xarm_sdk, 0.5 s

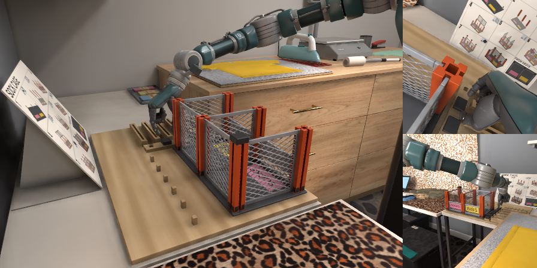R 665 -396 64, 1 20 -98, 99 -11 -2, 19, tips 15 23 124, 15 71 125, 7 43 74, -10 40 66, -21 39 60. Base. Camera 1011 380 401, -48 -79 -39, -85 52 -1
arm.set_servo_cartesian([664.8, -396.4, 64.4, -179.1, -11.3, 83.2])
arm.set_gripper_position(169)
arm.move_thumb(14.9, 23.0, 124.5)
arm.move_index(15.1, 71.1, 125.3)
arm.move_middle(6.6, 43.1, 74.0)
arm.move_ring(-9.6, 40.3, 65.9)
arm.move_little(-21.3, 39.3, 59.6)
base.move(0.0, 0.0, 0.0)

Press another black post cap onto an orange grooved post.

arm.set_servo_cartesian([665.6, -394.3, 56.9, -179.2, -11.5, 83.2])
arm.set_gripper_position(165)
arm.move_thumb(14.8, 23.1, 124.4)
arm.move_index(15.1, 70.8, 125.2)
arm.move_middle(6.6, 43.2, 74.2)
arm.move_ring(-9.7, 40.4, 65.4)
arm.move_little(-21.1, 39.3, 59.7)
